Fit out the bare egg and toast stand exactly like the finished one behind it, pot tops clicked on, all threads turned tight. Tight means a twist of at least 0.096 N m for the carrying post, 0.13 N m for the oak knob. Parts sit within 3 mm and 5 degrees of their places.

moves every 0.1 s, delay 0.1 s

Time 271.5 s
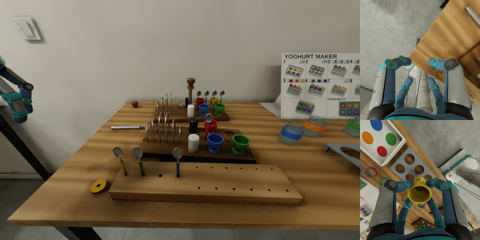C529 R646506287500600500400500498038t500474623i525500623m500525622r474500623e643447216 L421527300502600501516499599049t500531623i531500623m500469623r468500623e368441259 E500530

Ri477497489m498479490r523497490
Ri477497489m498479490r523497490
Ri477497489m498479490r523497490
R497499501i477497490m498479491r523497490
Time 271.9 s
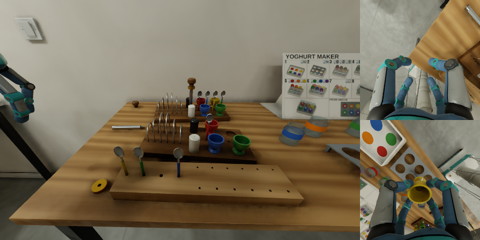C529 R646506287500600500400500498038t500474623i525500623m500525622r474500623e643447215 L421527300502600501516499599049t500531623i531500623m500469623r468500623e368441259 E500530

R493501503500499500500i477497490m498479491r523497490
R485505507500497500500i477497490m498479491r523497490
R475508512500495500500i477497490m498479491r523497490
R466511516500494500500i477497489m498479490r523497490
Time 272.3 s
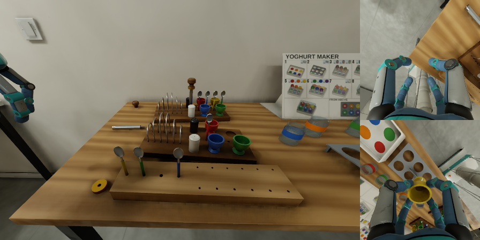C529 R642508289500600500400500495038t500474623i525500623m500525622r474500623e643447217 L421527300502600501516499599049t500531623i531500623m500469623r468500623e368441259 E500530

R460514519500493500500i477497489m498479490r523497490
R457515521500492500500i477497490m498479491r523497490
R456515521500492500500i477497490m498479491r523497490
R456515521501493500500i477497490m498479491r523497490
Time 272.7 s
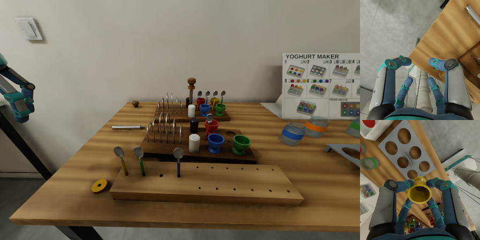C529 R624515298500600500401500484038t500474623i525500623m500525622r474500623e643448228 L421527300502600501516499599049t500531623i531500623m500469623r468500623e368441259 E500530

R457515521501493500500i477497490m498479491r523497490
R456515521500492501500i477497490m498479491r523497490e489504539
R456515521500492501500i477497490m498479491r523497490
R456515521500492500500i477497490m498479491r523497490
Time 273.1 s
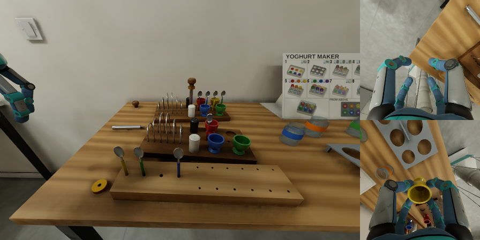C529 R605522308500600500404500473038t500474623i525500623m500525622r474500623e639451244 L421527300502600501516499599049t500531623i531500623m500469623r468500623e368441259 E500530

R457515520500492500500i477497489m498479490r523497490
R457515521501492500500i477497489m498479490r523497490
R456515521501492500500i477497490m498479491r523497490
R456515521500492500500i477497490m498479491r523497490e472509537
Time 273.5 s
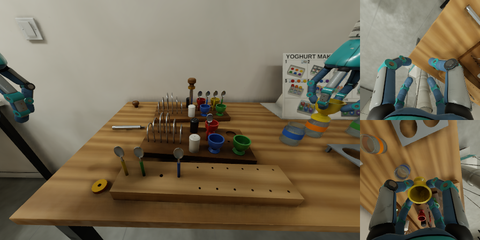C529 R587529318501600500408500462038t500474623i525500623m500525622r474500623e631455262 L421527300502600501516499599049t500531623i531500623m500469623r468500623e368441259 E500530

R456515520500493501500i477497490m498479491r523497490
R456515520500493501500i477497490m498479491r523497490
R457516520500492500500i477497490m498479491r523497490
R458517520501492500500i477497490m498479491r523497490
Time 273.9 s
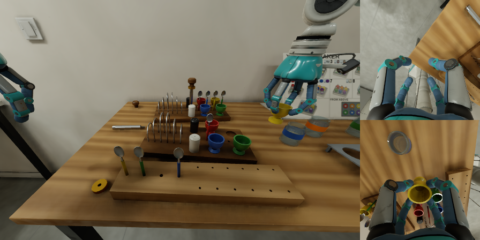C529 R565537328500600499413500450038t500474623i525500623m500525623r474500623e614462281 L421526300502600501516499599049t500531623i531500623m500469623r468500623e368441259 E500530

R458518520501492500500i477497490m498479491r523497490
R462520518500493500500i477497490m498479491r523497490e463516521
R468522515500493500500i477497490m498479491r523497490e465515517
R478520510501495500500i477497490m498479491r523497490e475515511
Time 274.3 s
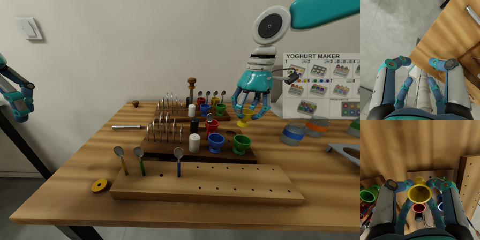C529 R551545336500600499419500442038t500474623i525500623m500525623r474500623e602467289 L421526300502600501516499599049t500531623i531500623m500469623r468500623e368441259 E500530

R489515504501497500500i477497490m498479491r523497490
R497509500i477497490m498479491r523497490
Ri477497490m498479491r523497490
Ri477497490m498479491r523497490
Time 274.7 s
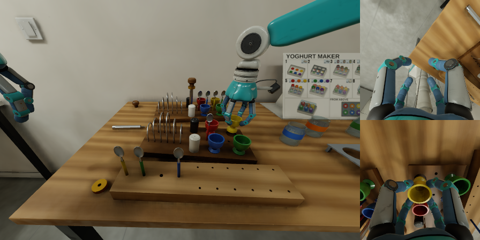C529 R546552338501600499421500438038t500474623i525500623m500525623r474500623e595472292 L421526300502600501516499599049t500531623i531500623m500469623r468500623e368441259 E500530

Ri477497490m498479491r523497490
Ri477497490m498479491r523497490
Ri477497490m498479491r523497490
Ri477497490m498479491r523497490
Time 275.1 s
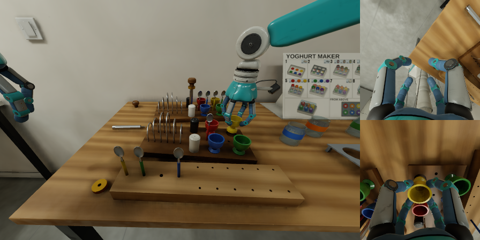C529 R546552338501600500421500439038t500474623i525500623m500525623r474500623e595472292 L421526300502600501516499599049t500531623i531500623m500469623r468500623e368441259 E500530

Ri477497490m498479491r523497490
Ri477497490m498479491r523497490
Ri477497490m498479491r523497490
Ri477497490m498479491r523497490
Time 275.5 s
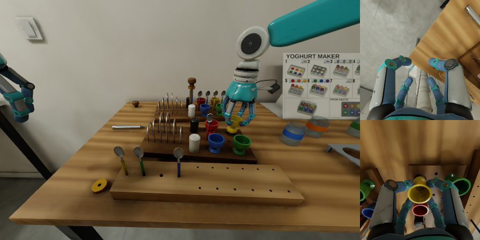C529 R546552338501600500421500439038t500474623i525500623m500525623r474500623e595472292 L421526300502600501516499599049t500531623i531500623m500469623r468500623e368441259 E500530

Ri477497490m498479491r523497490
Ri477497490m498479491r523497490
Ri477497490m498479491r523497490
Ri477497490m498479491r523497490
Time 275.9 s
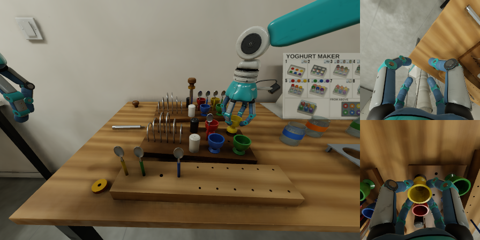C529 R546552338501600500421500439038t500474623i525500623m500525623r474500623e595472292 L421526300502600501516499599049t500531623i531500623m500469623r468500623e368441259 E500530

Ri477497490m498479491r523497490
R501499499i477497490m498479491r523497490
R501501498i477497490m498479491r523497490
R500503498i477497490m498479491r523497490
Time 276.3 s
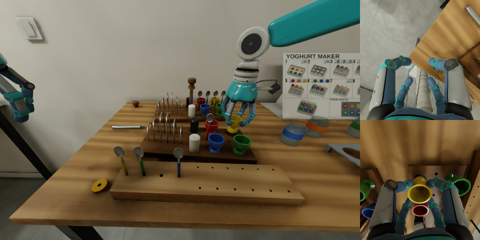C529 R547552338501600500421500439038t500474623i525500623m500525623r474500623e595472292 L421526300502600501516499599049t500531623i531500623m500469623r468500623e368441259 E500530

R500504498499500501500i477497490m498479491r523497490
R500504499i477497490m498479491r523497490
R500503499i477497490m498479491r523497490
R500502499i478497490m498479491r523497490
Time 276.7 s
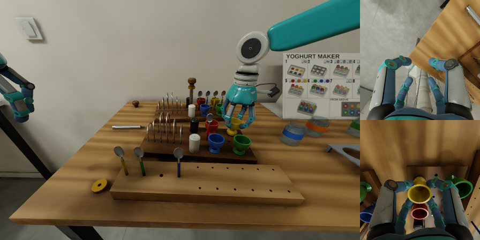C529 R547554338500600499421499439038t500474623i525500623m500525623r474500623e595474292 L421526300502600501516499599049t500531623i531500623m500469623r468500623e368441259 E500530

R500502499i478497490m498479491r523497490
R500502499i477497490m498479491r523497490
R501502499i477497490m498479491r523497490
R501502499i477497490m498479491r523497490
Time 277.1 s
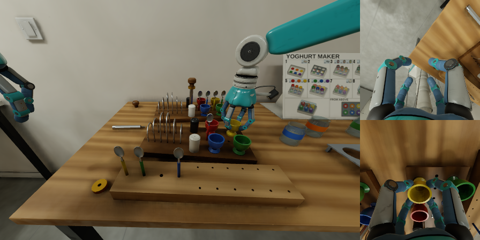C529 R547556338500600499421499438038t500474623i525500623m500525623r474500623e595475292 L421526300502600501516499599049t500531623i531500623m500469623r468500623e368441259 E500530

R500502499i478497490m498479491r523497490
R500501499i478497490m498479491r523497490
Ri477497490m498479491r523497490
Ri477497490m498479491r523497490
R500500500i477497490m498479491r523497490
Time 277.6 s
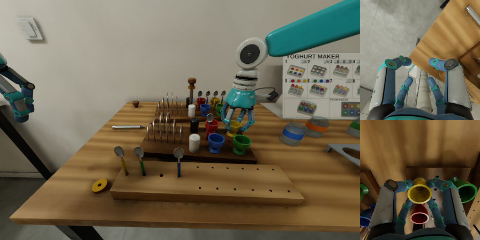C529 R547557338500600499421499439038t500474623i525500623m500525623r474500623e595476292 L421526300502600501516499599049t500531623i531500623m500469623r468500623e368441259 E500530

R500498499i478497490m498479491r523497490
Ri477497490m498479491r523497490
Ri477497490m498479491r523497490
Ri477497490m498479491r523497490
Ri477497490m498479491r523497490
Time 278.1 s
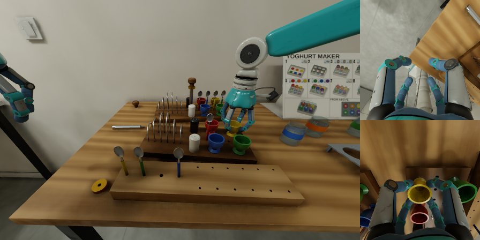C529 R547557338500600499421499439038t500474623i525500623m500525623r474500623e595476292 L421526300502600501516499599049t500531623i531500623m500469623r468500623e368441259 E500530

Ri477497489m498479490r523497490
R500499499t500510496i486498495m499487495r514498495
Rt500502499i497500499m500498499r503500499
Rt500499500i501500500m500501500r499500500
Rt500498500i502500500m500502500r498500500
Rt500497500i503500500m500503500r497500500
Rt500494500i507500500m500507500r494500500
Rt500492500i508500500m500509500r492500500
Rt500495500m500507500
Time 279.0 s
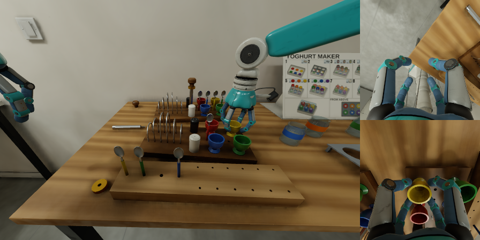C529 R547557338500600499421499439049t500468623i531500623m500531623r469500623e595476292 L421526300502600501516499599049t500531623i531500623m500469623r468500623e368441259 E500530

Rr496500500
hold
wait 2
R500493500
R500486499t500504500i496500500m500496500r504500500
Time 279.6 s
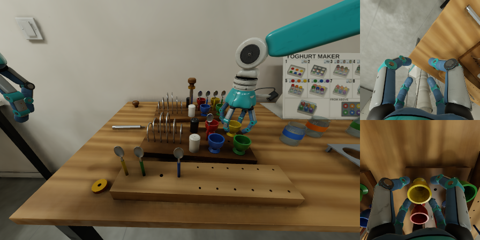C529 R547557338500600499421499439058t500464623i536500623m500536623r464500623e595476292 L421526300502600501516499599049t500531623i531500623m500469623r468500623e368441259 E500530

R500479497t500511500i488500500m500489500r512500500
R498475493500498500500t500511500m500489500
R492474483500496500500t500511500i488500500m500488500r512500500
R486475471501494500500t500502499i496500499m500496499r504500499
